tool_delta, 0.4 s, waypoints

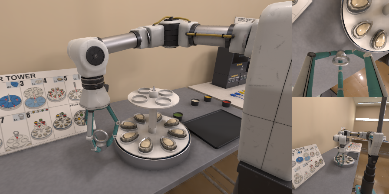R -143 348 421, 0 100 0, 80 0 -61, 26, tips 0 -19 198, 18 11 199, -16 9 199. Base. Camera 1253, 1 38 92, 100 -1 0

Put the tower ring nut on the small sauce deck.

R540512416500500428485t500519494i474485489m525486490 B500500500
